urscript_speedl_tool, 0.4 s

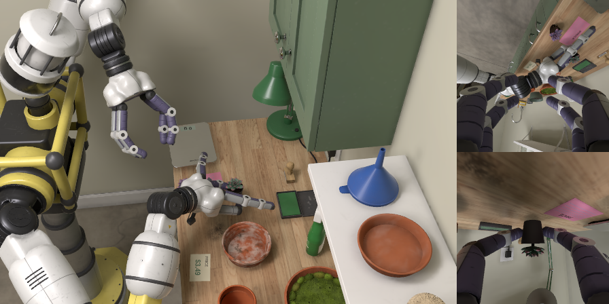R 14 1483 1242, 63 47 62, -70 1 71, 44, tips 29 -35 229, 29 35 237, -29 160 210, -29 -160 210. L -243 1230 1197, 36 78 -50, 81 0 58, 72, tips 29 49 235, 29 -49 235, -29 -49 235, -29 48 235. Camera 1559, -1 73 69, 100 1 0

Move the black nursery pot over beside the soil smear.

speedl(in_tool([0.075, 0.070, -0.135, -0.62, -0.01, -0.34]), a=5) # right
rq_move(218) # right
set_thumb([0.000, 0.000, 0.000]) # right
set_index([0.000, 0.000, 0.000]) # right
set_middle([0.000, 0.000, 0.000]) # right
set_ring([0.000, 0.000, 0.000]) # right
speedl(in_tool([0.030, 0.029, 0.061, 0.00, 0.00, 0.00]), a=5) # left
rq_move(164) # left
set_thumb([0.000, 0.000, 0.000]) # left
set_index([0.000, 0.000, 0.000]) # left
set_middle([0.000, 0.000, 0.000]) # left
set_ring([0.000, 0.000, 0.000]) # left
